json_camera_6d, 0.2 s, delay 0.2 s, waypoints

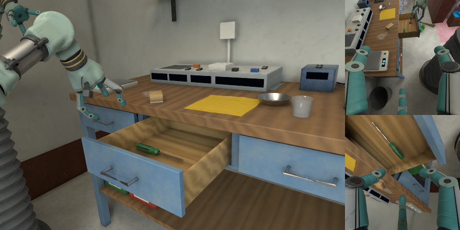R -193 -35 704, 30 62 72, -94 5 34, 83, tips 0 -50 147, 43 25 146, -43 25 147. L -590 -360 1004, 70 70 -17, -31 7 -95, 142, tips 0 82 147, 71 -41 147, -71 -41 147. Camera 380, -6 -95 -32
{"right": {"position": [-0.193, -0.035, 0.704], "rotation": [-0.175, 0.779, -0.602, -0.937, 0.054, 0.344], "gripper": 0.083, "thumb": [0.000, -0.050, 0.147], "index": [0.043, 0.025, 0.146], "middle": [-0.043, 0.025, 0.147]}, "left": {"position": [-0.590, -0.360, 1.004], "rotation": [0.650, -0.713, -0.263, -0.306, 0.071, -0.949], "gripper": 0.142, "thumb": [0.000, 0.082, 0.147], "index": [0.071, -0.041, 0.147], "middle": [-0.071, -0.041, 0.147]}}

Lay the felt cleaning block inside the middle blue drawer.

{"right": {"position": [-0.144, -0.085, 0.782], "rotation": [-0.185, 0.783, -0.594, -0.935, 0.045, 0.351], "gripper": 0.084, "thumb": [0.000, -0.050, 0.147], "index": [0.043, 0.025, 0.146], "middle": [-0.043, 0.025, 0.147]}, "left": {"position": [-0.590, -0.361, 1.004], "rotation": [0.648, -0.714, -0.263, -0.306, 0.072, -0.949], "gripper": 0.142, "thumb": [0.000, 0.082, 0.147], "index": [0.071, -0.041, 0.147], "middle": [-0.071, -0.041, 0.147]}}
